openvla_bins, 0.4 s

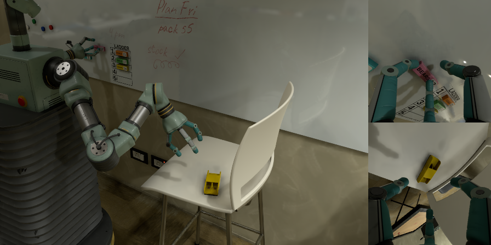R 25 90 1301, 55 81 23, 81 -45 -37, 95, tips 0 -56 146, 48 28 146, -48 28 146. L -540 -462 2113, 70 -45 56, -9 -83 -55, 51, tips 0 33 146, 29 -17 147, -29 -17 147. Base. Camera 1521, 0 -90 -44

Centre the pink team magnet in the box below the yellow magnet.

128 128 128 128 128 128 171 128 128 128 128 128 128 128 128 128 156 136 110 128 128 128 87 128 128 128 127 128 128 128 128 128 128 128 128
